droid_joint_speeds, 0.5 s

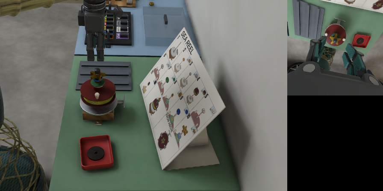R joints 146 17 64 98 -38 -82 48, 593 80 267, -1 0 -100, 29 -96 0, 60. Torso joints 416. Camera 926 -758 881, -15 73 -67, 97 25 6

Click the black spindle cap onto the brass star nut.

[0.01, -0.01, 0.02, -0.05, 0.02, -0.05, -0.01, 0.46, 0.000]
